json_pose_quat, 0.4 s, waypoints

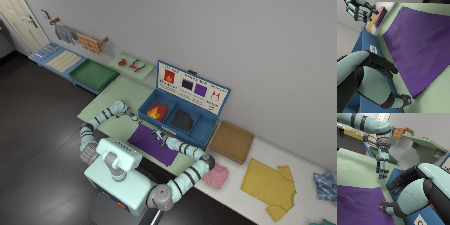R 421 74 141, -14 56 -82, 54 73 41, 24, tips 12 21 104, 17 58 105, 3 58 105. L 481 292 81, 17 -9 -98, 0 100 -9, 44, tips 13 -11 105, 18 -68 105, 3 -68 105. Base. Camera -60 -332 1385, 48 28 -83, 51 -86 1
{"right": {"position": [0.421, 0.074, 0.141], "rotation": [0.148, -0.251, -0.919, -0.264], "gripper": 0.024, "thumb": [0.012, 0.021, 0.104], "index": [0.017, 0.058, 0.105], "middle": [0.003, 0.058, 0.105]}, "left": {"position": [0.481, 0.292, 0.081], "rotation": [0.087, -0.006, 0.995, -0.044], "gripper": 0.044, "thumb": [0.013, -0.011, 0.105], "index": [0.018, -0.068, 0.105], "middle": [0.003, -0.068, 0.105]}, "base": [0.000, 0.000, 0.000]}

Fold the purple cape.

{"right": {"position": [0.371, 0.192, 0.120], "rotation": [0.100, -0.012, -0.988, -0.116], "thumb": [0.013, 0.022, 0.104], "index": [0.017, 0.057, 0.105], "middle": [0.004, 0.058, 0.105]}, "left": {"index": [0.018, -0.067, 0.105], "middle": [0.003, -0.067, 0.105]}}
